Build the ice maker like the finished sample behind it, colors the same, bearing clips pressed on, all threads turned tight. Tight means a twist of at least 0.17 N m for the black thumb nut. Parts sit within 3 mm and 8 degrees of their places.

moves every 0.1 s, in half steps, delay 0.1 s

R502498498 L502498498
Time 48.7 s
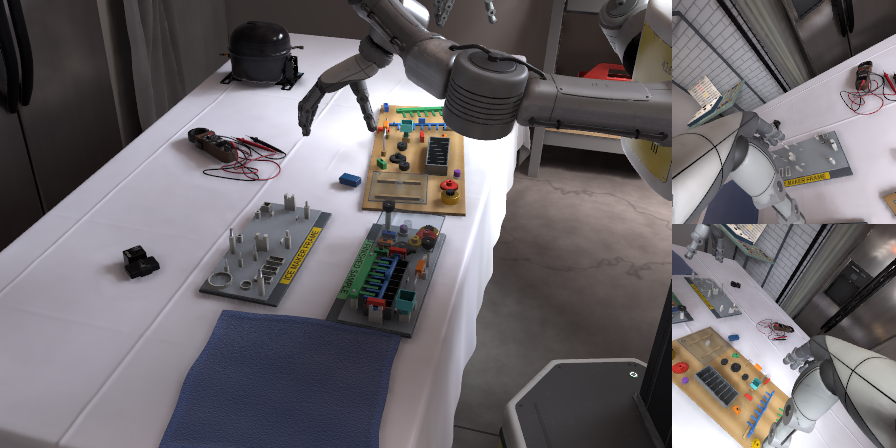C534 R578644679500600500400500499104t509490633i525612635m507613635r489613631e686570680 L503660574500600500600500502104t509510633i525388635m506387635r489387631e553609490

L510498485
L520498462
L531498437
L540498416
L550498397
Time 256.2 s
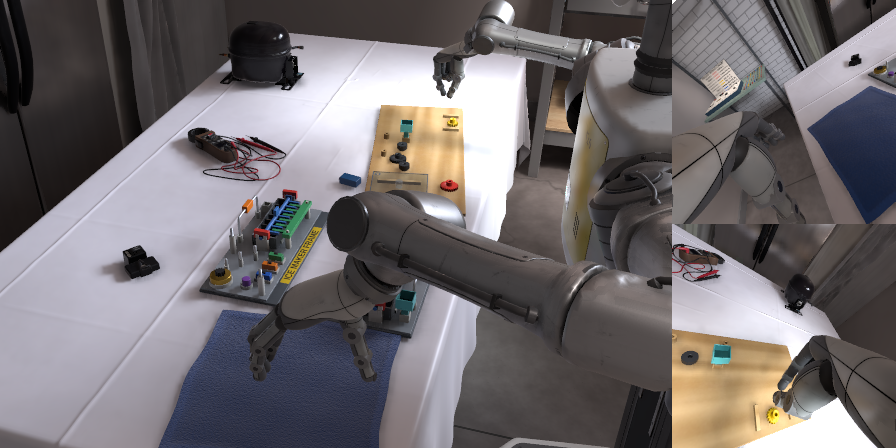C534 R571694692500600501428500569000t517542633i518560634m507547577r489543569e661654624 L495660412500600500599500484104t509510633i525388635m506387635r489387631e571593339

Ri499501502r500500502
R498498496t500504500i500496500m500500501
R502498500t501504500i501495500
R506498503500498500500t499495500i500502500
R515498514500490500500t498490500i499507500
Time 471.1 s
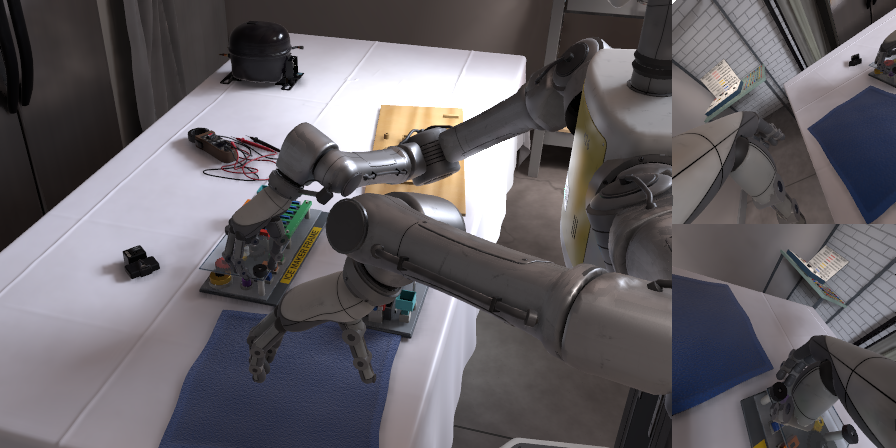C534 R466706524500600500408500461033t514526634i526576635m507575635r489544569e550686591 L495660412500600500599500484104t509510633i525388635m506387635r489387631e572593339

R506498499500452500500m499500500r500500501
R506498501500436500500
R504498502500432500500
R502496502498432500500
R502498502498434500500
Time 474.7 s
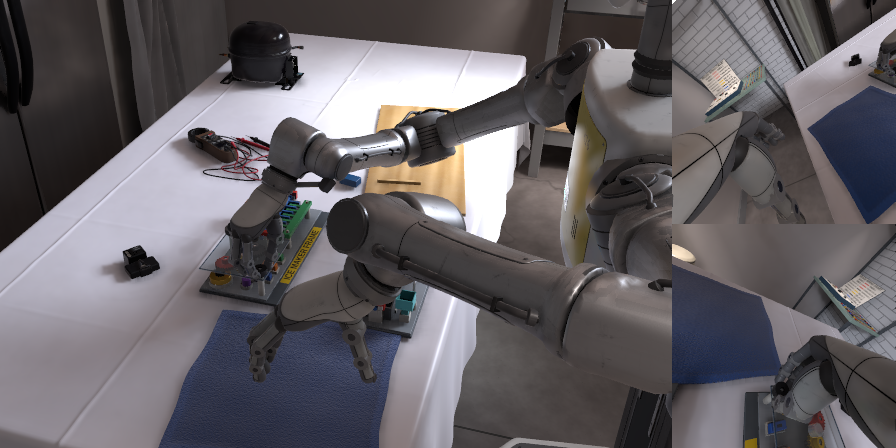C534 R467706524501600500421500439015t516535634i525567635m506566635r489546560e549679597 L495660412500600500599500484104t509510633i525388635m506387635r489387631e572593339

R502498498502544502500t501527489
Rt501527489
Rt501527489
R502498500500500500500t501527489i498488496
Rt501527489
Rt500522492i498490497m499490496
Rt500508498i499496499m500496499
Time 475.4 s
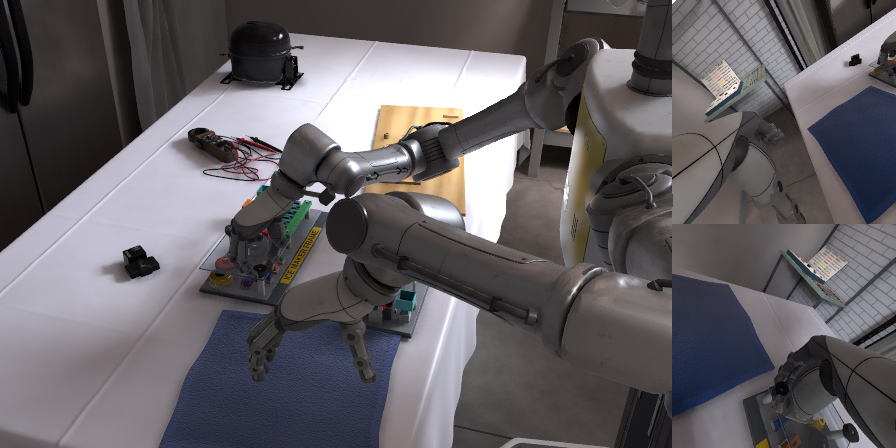C534 R467706524500600500408500462015t516535634i526566635m507566635r489546560e550685592 L495660412500600500599500484104t509510633i525388635m506387635r489387631e572593339

Rt500499500i499500500m501500500
Ri500501500m501501500
hold
Rt500500499i500501500m500501500
Rt500499500i500503500m500502500
Rt499494500i500507500m499506500r500499503
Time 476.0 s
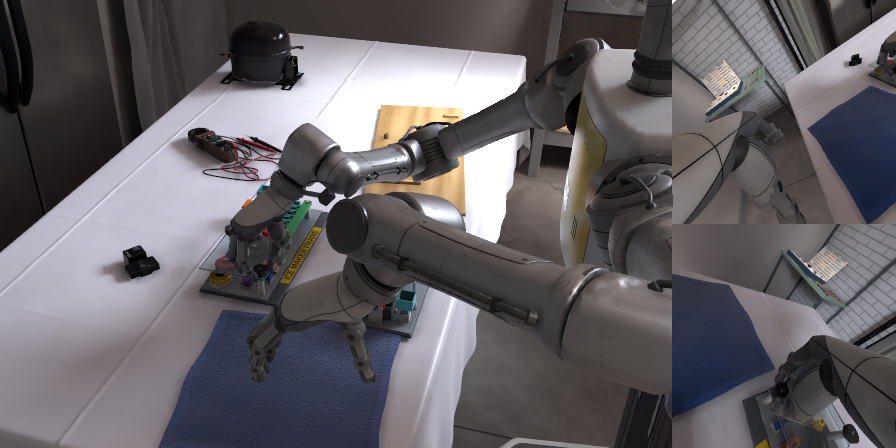C534 R467706523500600500408500461020t516532634i526568635m507569636r489546560e550685592 L495660412500600500599500484104t509510633i525388635m506387635r489387631e572593339

Rt499492500i500507500m499508499r500498506
R502498502t499495500m500505500r500497507
Rr500498507
Rr500499505
Rm500499500
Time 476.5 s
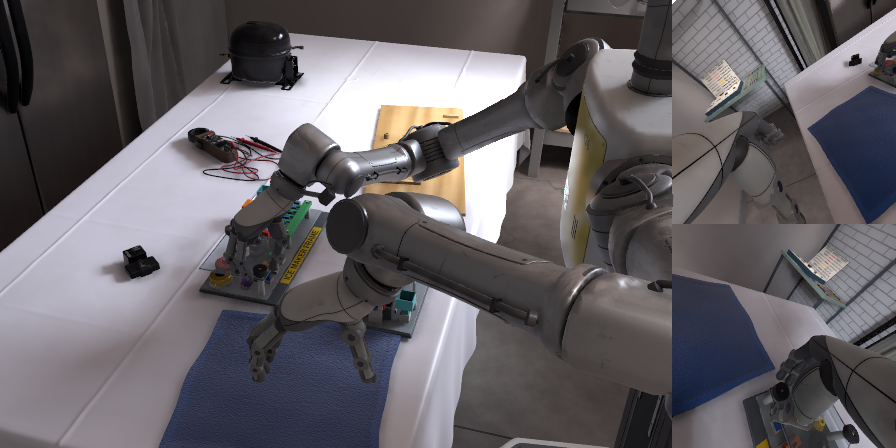C534 R467706523500600500408500461034t515526634i526575635m507576635r489543568e550685592 L495660412500600500599500484104t509510633i525388635m506387635r489387631e572593339

Rr500500502
R502498502500496500500
R502498502500474500500
R502498504500446500500
R502498504500430500500
R502496504498428500500
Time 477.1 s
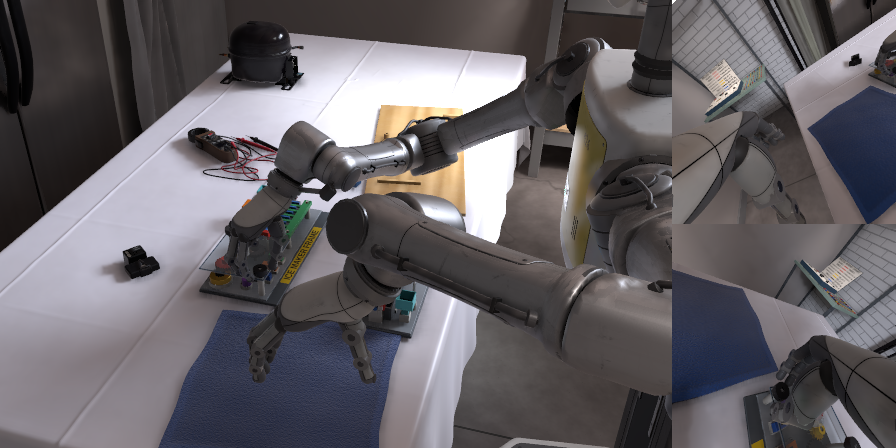C534 R467706524500600501416500445033t515526634i526575635m507575635r489543571e549681595 L495660412500600500599500484104t509510633i525388635m506387635r489387631e572593339

R502496502498428500500
R502496500498426500500e468456500
R500498502498426500500
R500498500498426500500
R502496502500426500500
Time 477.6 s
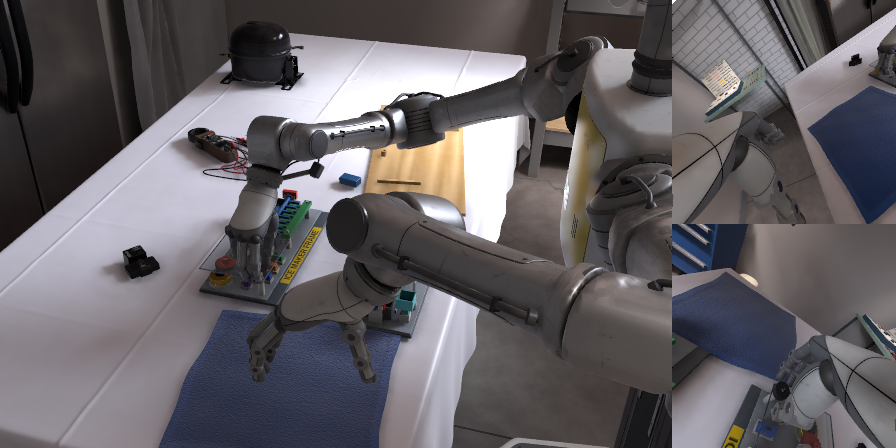C534 R467706524500600500467500406033t515526634i526575635m507575635r489543571e543670598 L495660412500600500599500484104t509510633i525388635m506387635r489387631e572593339

R502496502500426500500
R502496500500428498500
R502498500500428498500
R502498500500426500500
R502498500500426500500
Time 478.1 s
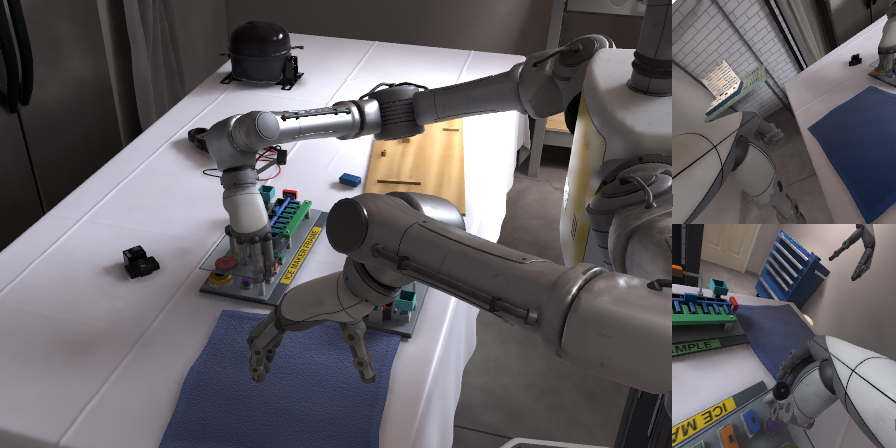C534 R467706524500600500531500405033t515526634i526575635m507575635r489543571e531661589 L495660412500600500599500484104t509510633i525388635m506387635r489387631e572593339

R502498500502426500500
R502498500502430498500e458460429
R502496500502454498500
R502496502502480500500
hold
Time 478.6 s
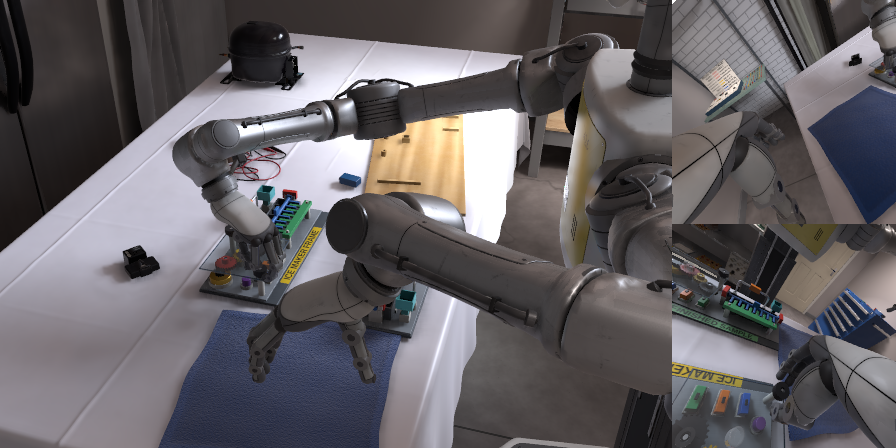C534 R467706524500600499579499438033t515526634i526575635m507575635r489543571e522653574 L495660412500600500599500484104t509510633i525388635m506387635r489387631e572593339

hold
Rt500501500i500499500m500498500
Rt501505500i500495500m500495500e494492495
Rm500495500
Rt501505500i500495500m500495500
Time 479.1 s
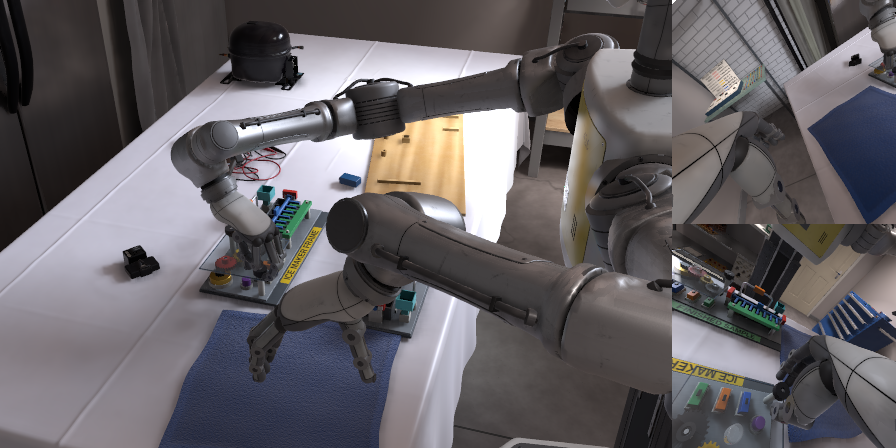C534 R467706524500600500580500440030t515527634i526574635m507573635r489543571e521652574 L495660412500600500599500484104t509510633i525388635m506387635r489387631e572593339

Rt501504500i500495500m500495500
Ri500495500m500495500
Rt501504500i500495500m500499500
Rt501504500i499500500
Rt501508498i499495499m500494498r500500499
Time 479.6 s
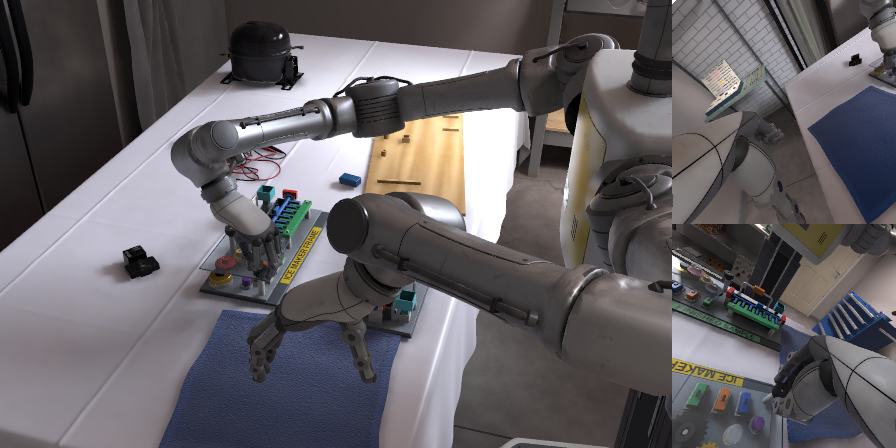C534 R467706524500600500580500440019t516533634i526568636m507568636r489543571e521652574 L495660412500600500599500484104t509510633i525388635m506387635r489387631e572593339

Rt502518494i498490497m499489496r500500497
Rt502518493i498488496m499488495e496492496
Rt502519493i498488496m499488495r500500497
Rt501519493r500500497e494486497
Rt502522493i498488496m500487495r500500497
R502498502500504500500t502522492m500488495r500500497
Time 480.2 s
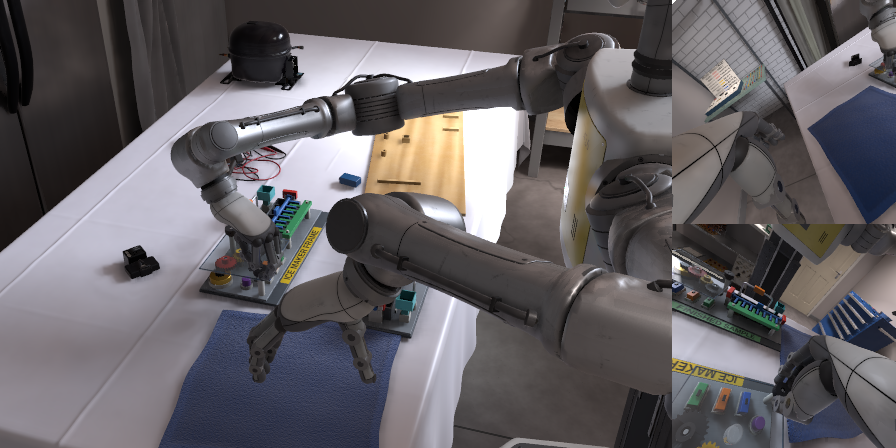C534 R467706524500600500580500440015t516535634i526566635m506566635r489543567e521650575 L495660412500600500599500484104t509510633i525388635m506387635r489387631e572593339

R502498502500522500500t501522492r500501497
R504498502500544500500t501522492r500501497
R504498502500556500500t502523492i497487496m500487495r500501497
R504498502500558500500t502526490i497486495m500486494r500501498
R504500502500560502500t502527490i497485495r500501498
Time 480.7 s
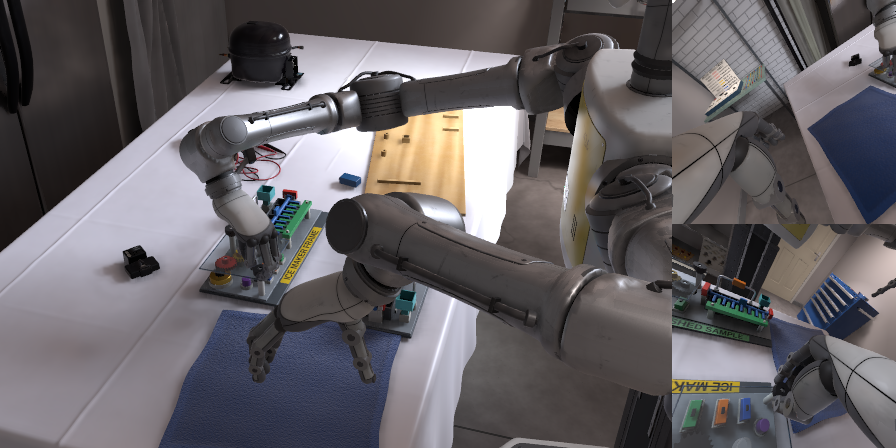C534 R467706524501600501562500422015t516535634i526566635m506566636r489544562e524652582 L495660412500600500599500484104t509510633i525388635m506387635r489387631e572593339

R502500502498560502500t502527490r500502499
R502498502498560502500t502527490
R502498502498560500500t502527490
R502500502500560500500t502527489
R502500502500560502500t502527489
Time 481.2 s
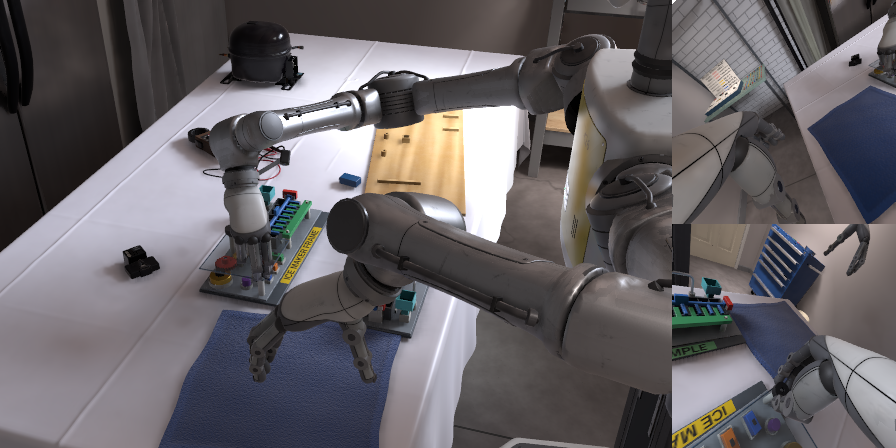C534 R467706524500600500514500401015t516535634i526566636m507566636r489546561e533657595 L495660412500600500599500484104t509510633i525388635m506387635r489387631e572593339

R504498502500558502500t502526489
R502498502498558502500t502527489
R502500502500558500500t501526489m499485493e530528517
R502498502500556500500t501526490
R502498502500538502500t501526490
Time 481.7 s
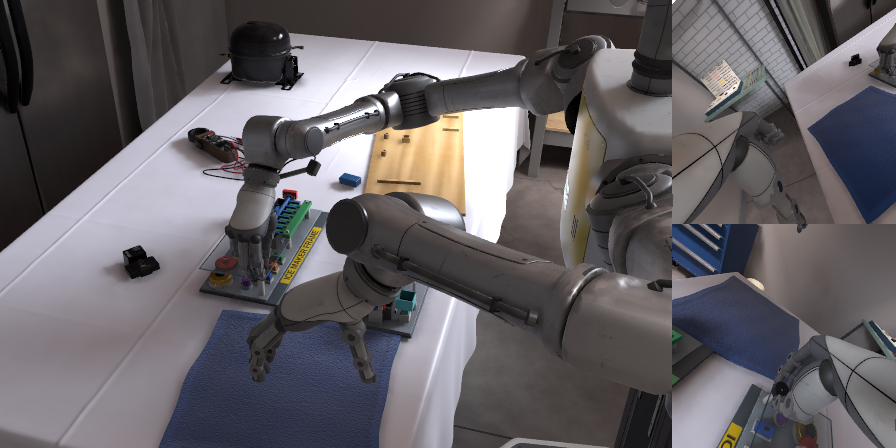C534 R467706524500600500462500408015t516536634i526566636m507566636r489546561e542662603 L495660412500600500599500484104t509510633i525388635m506387635r489387631e572593339

R502498502500516502500t501526490
Rt501524491i497486495m500487494r500500499
R502498502500500500500t501525491m500486494
R502498502500502500500t501526490i497485495
R502498502500524500500t501526490
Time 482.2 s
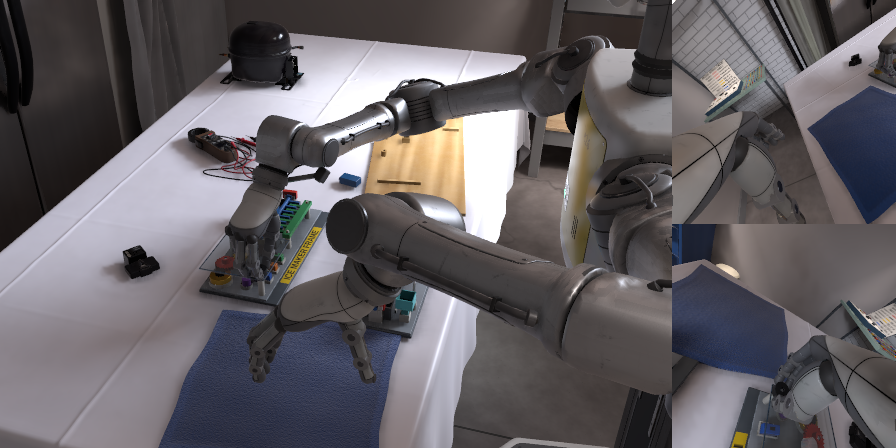C534 R467706524500600500447500415015t516535634i526566636m507566636r489546560e544665604 L495660412500600500599500484104t509510633i525388635m506387635r489387631e572593339

R504498502500548500500t501527489
R504500502500562500500t501527489i497485494
R504500500500566500500t501526490m498485493
R504498500502568500500t501526490
R502498500502568500500t501526490
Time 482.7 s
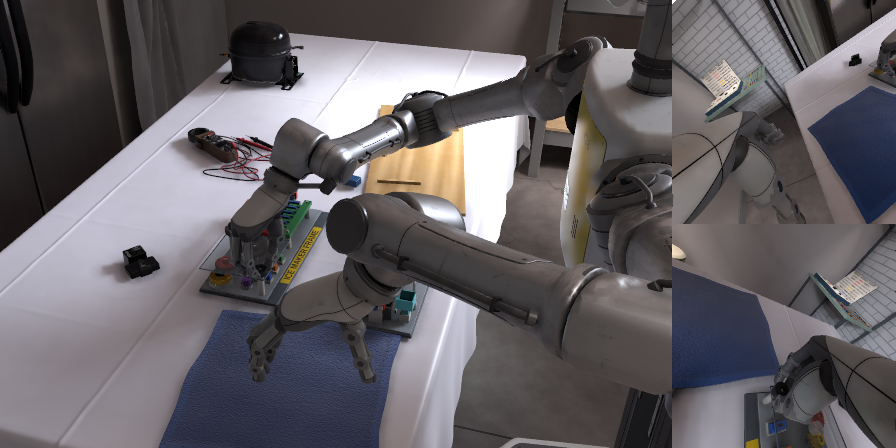C534 R467706524500600500418500443015t516535634i526566636m507566636r489546560e547672602 L495660412500600500599500484104t509510633i525388635m506387635r489387631e572593339

R502498500500568500500t501526490
R502498502500564500500t501524491i497487495m500488494
R502498502500542500500t500521492i498488496m500489495
R502498502502518500500t500524491i497487495m500487494
Rt501527490i497486495m500486494
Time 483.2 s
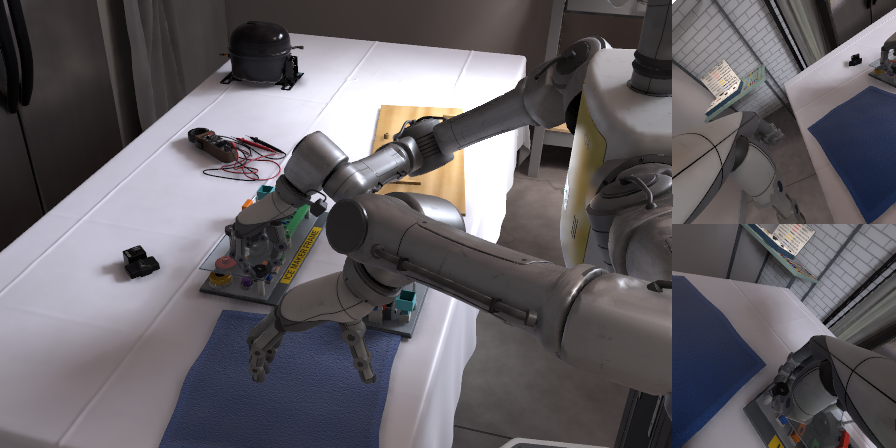C534 R467706523500600499400500494015t516535634i526566635m506566635r489546560e547682592 L495660412500600500599500484104t509510633i525388635m506387635r489387631e572593339

Rt501527490
Rt500522492i498488496m500489495
Rt500509498i499496499m500496499
Rt500499500i500501500m499500500
Rm499500500
Ri500501500m500501500
Rt500499500
Rt500498499i500502499m500503499
Rt499494500i499506500m500507499r500499503
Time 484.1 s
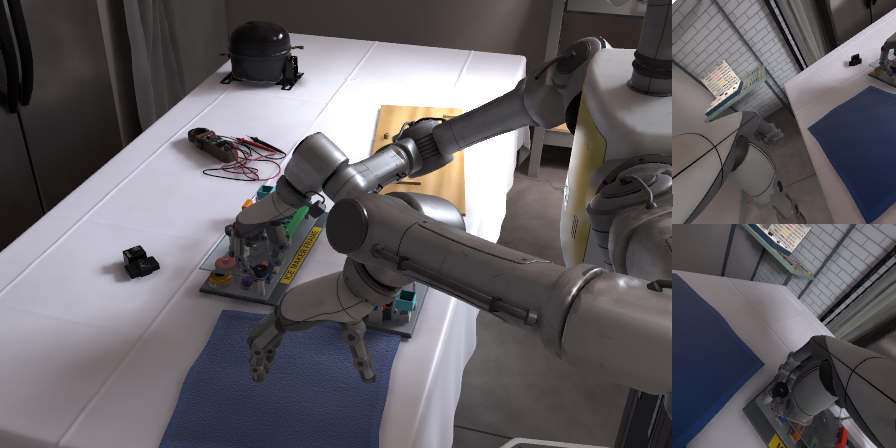C534 R467706524500600500400500495019t516533634i527568636m507568636r489546560e546682591 L495660412500600500599500484104t509510633i525388635m506387635r489387631e572593339

Rt499493500i499508499m500508499r500497506
Rt499495500i499506500m500505500r500498508
Ri500502500r500498507
Rr500500505
Ri500499500r500500503
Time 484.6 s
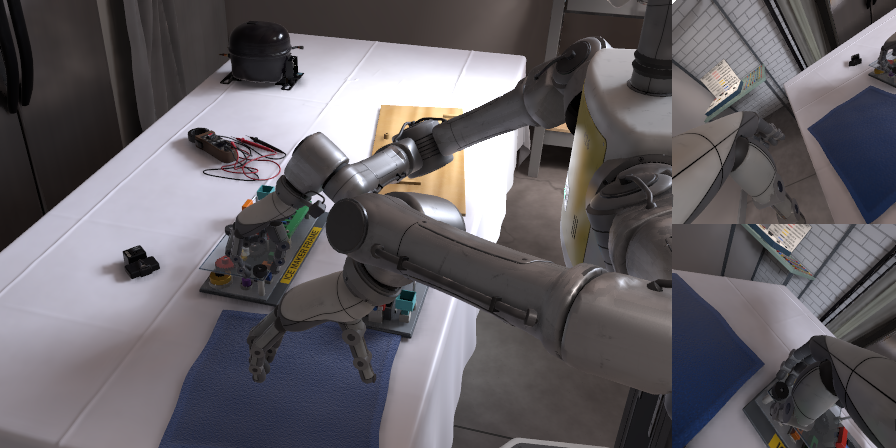C534 R467706524500600500400500495034t515526634i526576635m506575635r489544568e546682591 L495660412500600500599500484104t509510633i525388635m506387635r489387631e572593339

Rr500500502
R502498500500496500500
R502498500500474500500
R502498502500448500500
R502498504498434500500
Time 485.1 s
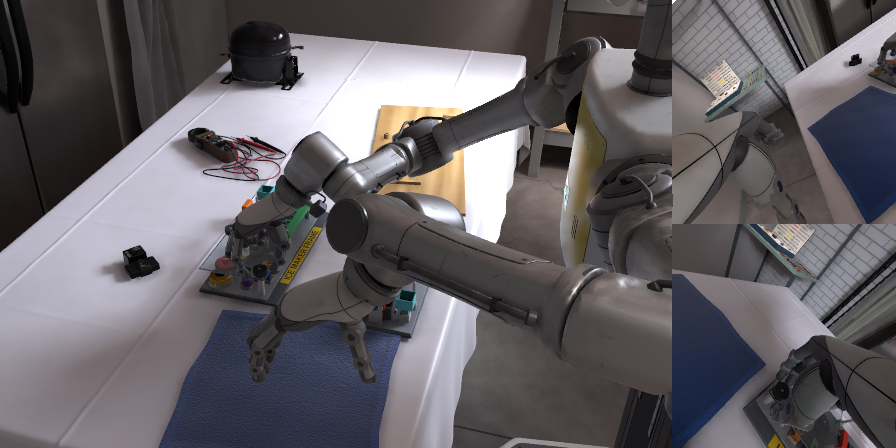C534 R467706523500600501401500488033t515526634i526575635m506575635r489543571e547681592 L495660412500600500599500484104t509510633i525388635m506387635r489387631e572593339

R502498504498430500500
R500498502498430500500
R500496502498430500500
R502496502498430500500
R502496502498428500500
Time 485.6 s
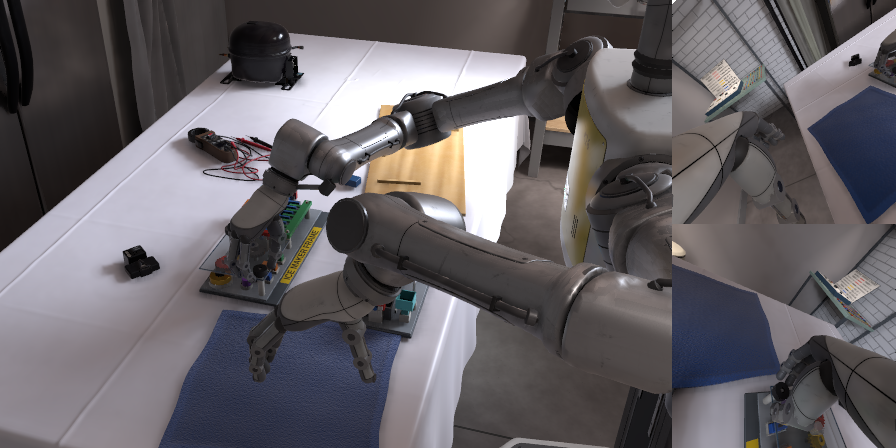C534 R467706524501600501425501434033t515526634i526575635m506575635r489543571e546670602 L495660412500600500599500484104t509510633i525388635m506387635r489387631e572593339

R502498502498428500500
R502496502498430500500
R502496502498430500500
R500496500498430500500
R500498498498428500500
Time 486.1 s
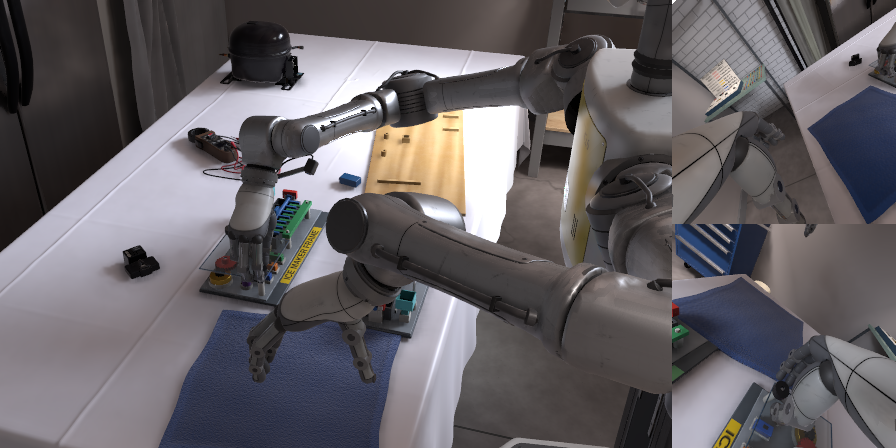C534 R467706524500600501479501402033t515526634i526575635m506575635r489543571e539659602 L495660412500600500599500484104t509510633i525388635m506387635r489387631e572593339

R502498500500428498500
R502498500500430498500
R502496500500430500500
R502498500500430500500
R502498500502432500500
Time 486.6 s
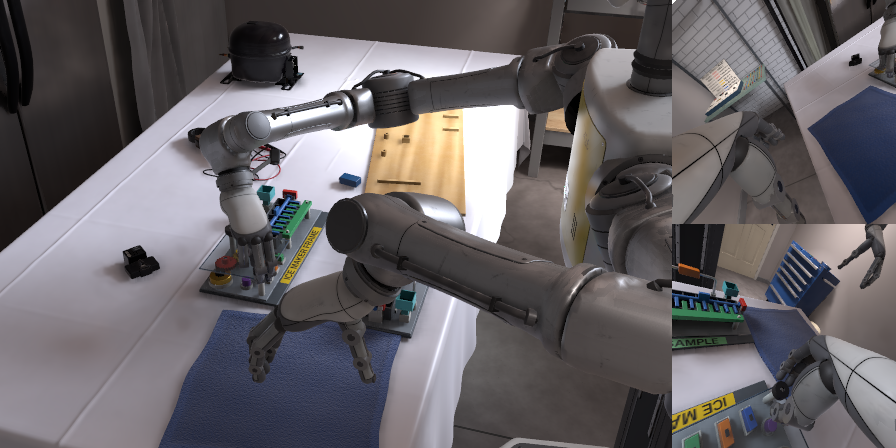C534 R467706524500600499541500409033t515526634i526575635m506575635r489543571e528654589 L495660412500600500599500484104t509510633i525388635m506387635r489387631e572593339

R502498500502454498500
hold
R504498502
hold
Rm500499500
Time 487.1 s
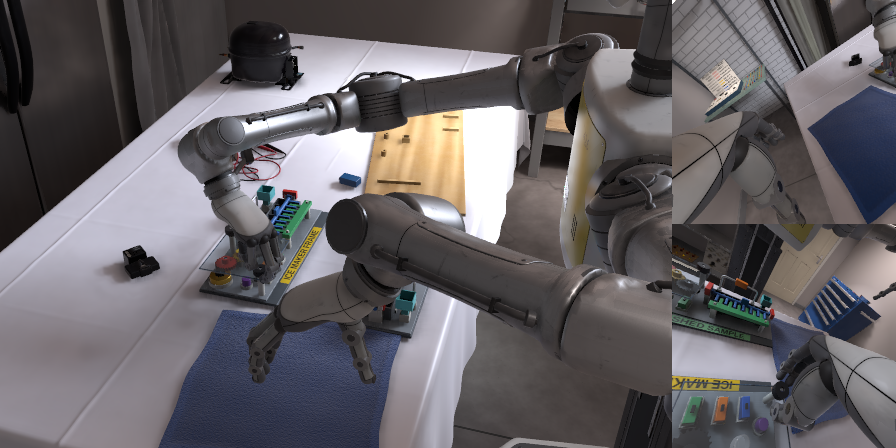C534 R467706524500600500568500427033t515526634i526575635m506575635r489543571e523651579 L495660412500600500599500484104t509510633i525388635m506387635r489387631e572593339

Rt501503500i500496500m500495500
hold
Ri500496500m500495500
Rt500503501i500496500m500495500
Ri500496500m500495500
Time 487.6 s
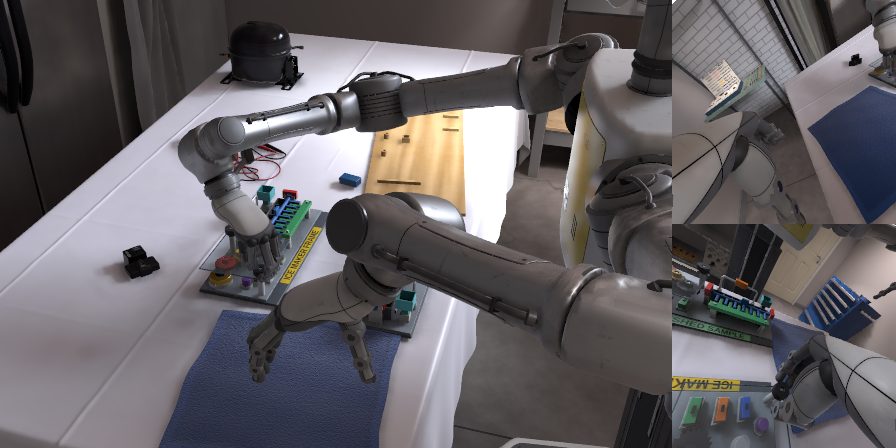C534 R467706524501600500568500426026t515529634i526571635m506571635r489543571e523651579 L495660412500600500599500484104t509510633i525388635m506387635r489387631e572593339

Rt500503500i500496500m500495500
Rt501505500i500495500m501500500
Rt501505500i500501500m500501499
hold
Rt501508498i499494499m500493498r500500499
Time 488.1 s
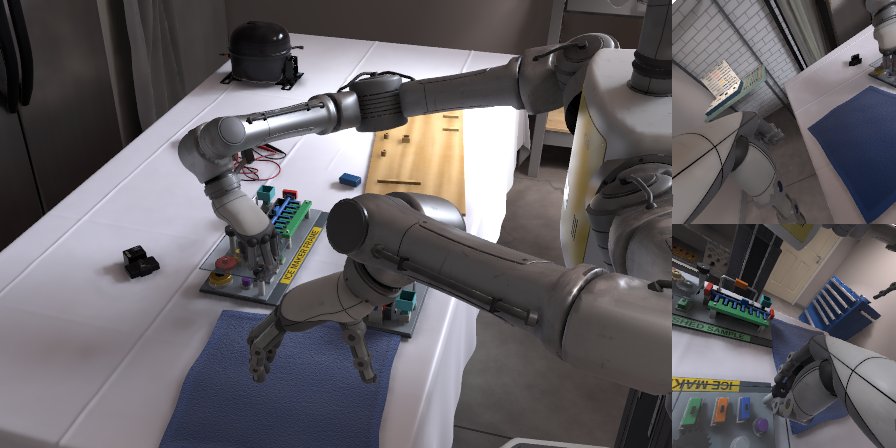C534 R467706524500600500568500426019t516533635i526568636m507568636r489543571e523651579 L495660412500600500599500484104t509510633i525388635m506387635r489387631e572593339

Rt501517494i498488497m500487496r500500497
Rt501518493i498487496
Rt502520493i498487496m499488495r500500497
Rt502523491i498487495m499487494r500500497
Rt502526490i497486495m499486494r500500497
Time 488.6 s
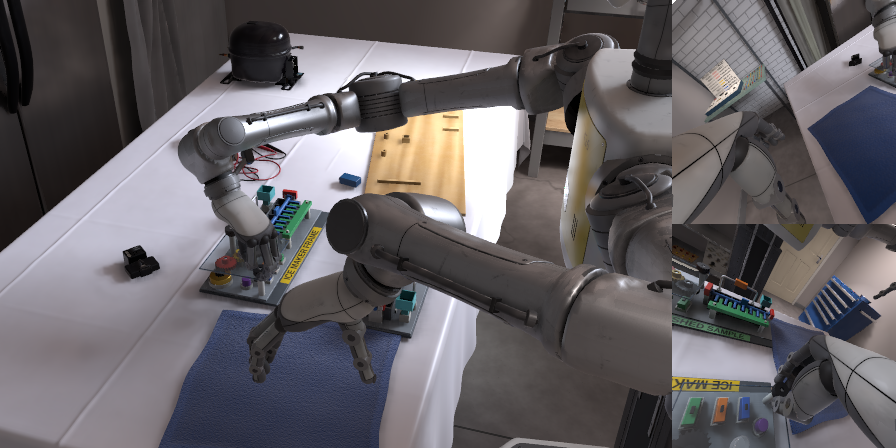C534 R467706523501600500568500426016t516534634i526567635m507566635r489543568e523651579 L495660412500600500599500484104t509510633i525388635m506387635r489387631e572593339

R502496502500502502500t502526490r500500497
R502498502500520502500t502525490r500501497
R504498502500544500500t502526490m499487494r500501497
R504498502500558500500t502526490r500501497e528512551
R504498504500560500500t502526490r500501498
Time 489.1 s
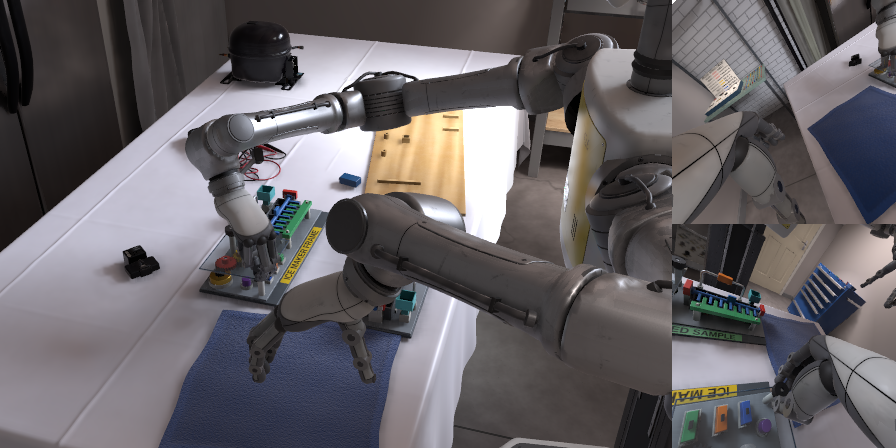C534 R467706524500600500552500415016t516534634i525566635m507566635r489544563e525653583 L495660412500600500599500484104t509510633i525388635m506387635r489387631e572593339

R504498502500560502500t502526490
R502498502498560502500t502526490r500502499
R500498502498562502500t502526490i498488496m499485493
R498498502498562500500t502525490i498490496m499484493
R498498502500562500500t502525490
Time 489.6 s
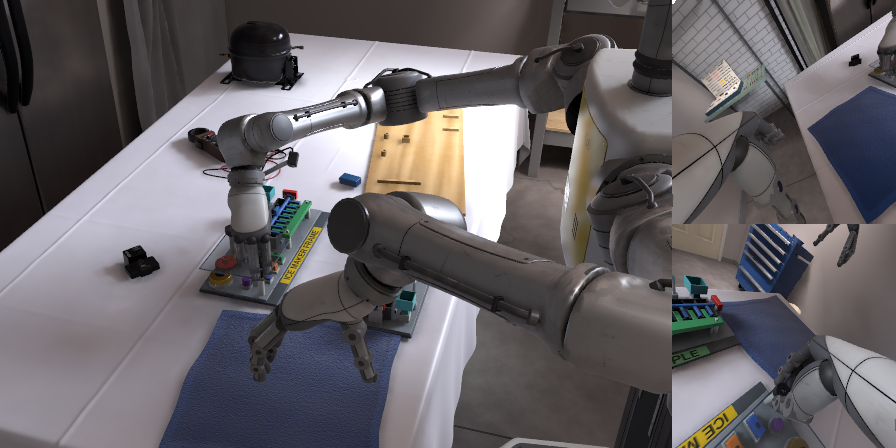C534 R467706524500600501502501400015t516535634i526564635m506568636r489547561e534656596 L495660412500600500599500484104t509510633i525388635m506387635r489387631e572593339

R500498502500560502500t501525490i498490496
R500498502500560502500t501525490
R500498502498562502500t501525490
R500498502498562502500t501525490
R500498502500560502500t501525490
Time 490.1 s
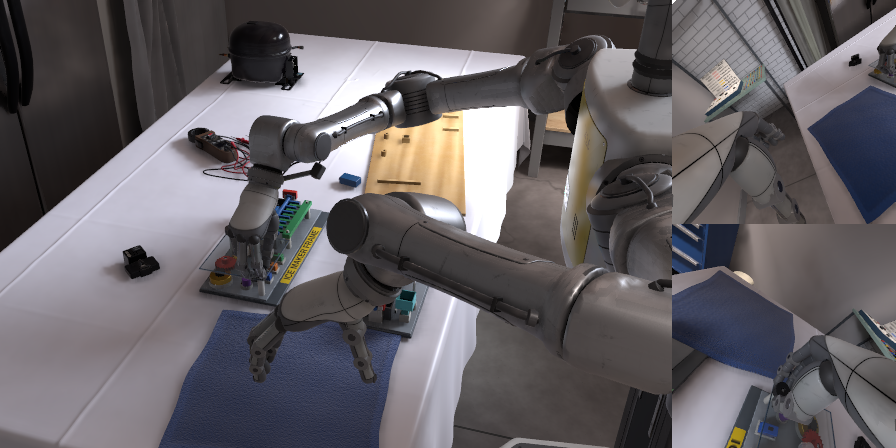C534 R467706524501600500452501412014t516535634i527564635m506567636r489547560e542661604 L495660412500600500599500484104t509510633i525388635m506387635r489387631e572593339

R498498502500542502500t501525490
R498498502t501525490
Rt501525490i497492497m500483492
Rt501525490
R502500502500500500500t501525490
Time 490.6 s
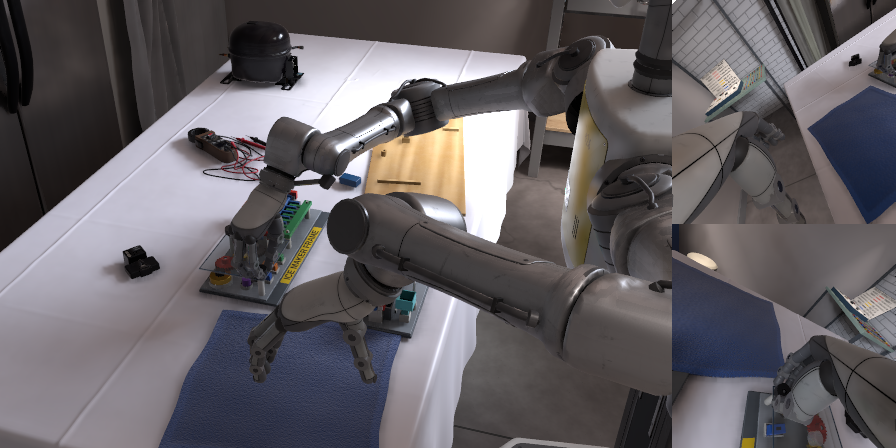C534 R468706523500600500433500425013t516535634i526562634m507567636r489547560e545665605 L495660412500600500599500484104t509510633i525388635m506387635r489387631e572593339

Rt501525490
Rt501525490
Rt501524490
R502498502500500500500t501524491
Rt501524491i498493498
Rt500524491
Rt500524491
Rt500524491m499482492
Rt500524490
Rt500524490
Rt500524490
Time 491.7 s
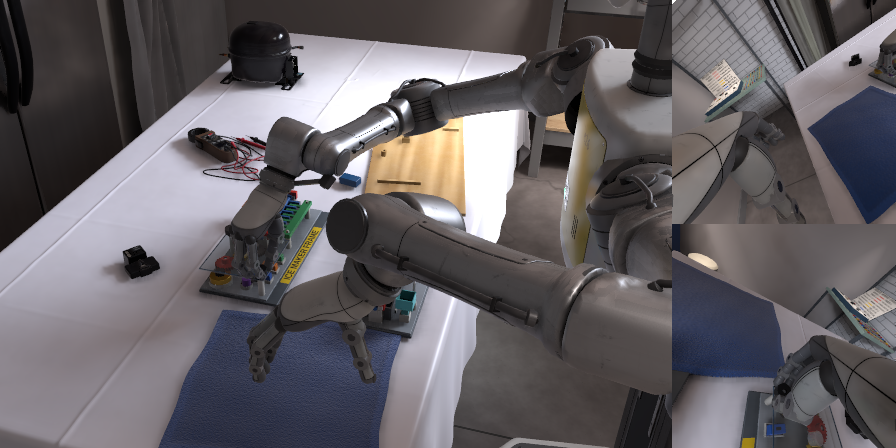C534 R468706523500600500434500425013t516536633i526562635m507568636r489547560e545665605 L495660412500600500599500484104t509510633i525388635m506387635r489387631e572593339

Rt500524490
Rt500515495i499496498m499489495
R498498504500502500500t500503500i500499500m500498500
R495498506500504500500t500499500i500501500m500501500
hold
R495498506502504500500t500500499i499501500m500501500
Ri499501500m500501500
Rt500497500i499503500m500504500
